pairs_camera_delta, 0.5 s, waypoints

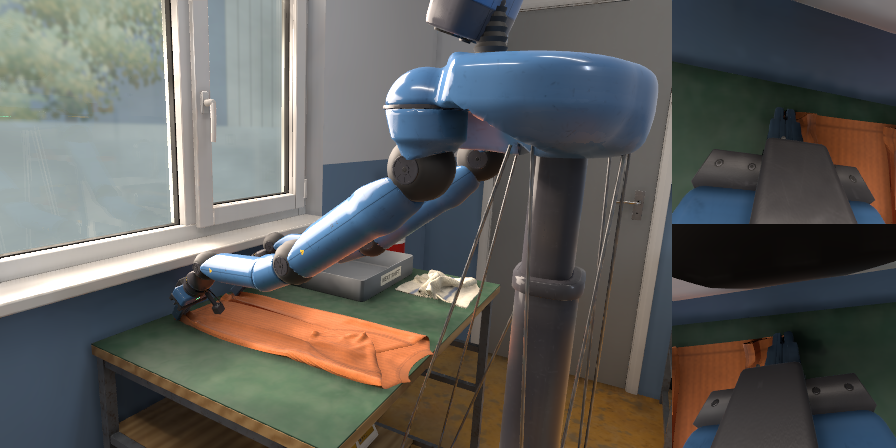R -324 216 1554, -61 69 39, 45 -10 89, 4. L -447 254 1348, -52 66 54, 56 -22 80, 4. Base. Camera 546, 2 -98 -20

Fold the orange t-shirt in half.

R: position x=+6 y=-11 z=-6 rotation rx=+0.0 ry=+0.0 rz=-0.1 grip=-3 | L: position x=+6 y=-8 z=-8 rotation rx=-0.1 ry=-0.6 rz=+0.2 grip=-3 | base forward=+0 left=+0 turn_left=+0.0
